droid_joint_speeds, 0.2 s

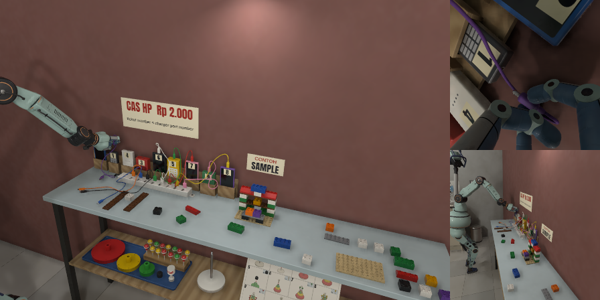R joints 40 40 94 129 32 -146, 608 -408 166, 85 -23 -47, 47 -4 88, 20, tips 0 27 100, 13 5 131, -12 5 131. Torso joints 282. Base. Camera -873 -1182 829, 91 12 -39, 14 -99 4

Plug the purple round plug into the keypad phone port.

[0.01, 0.16, 0.03, 0.16, 0.37, 0.02, 0.96, 0.000, 0.000, 0.000, 0.000, 0.000, 0.000, 0.000, 0.000, 0.000, 0.000, 0.000, 0.000, 0.00]
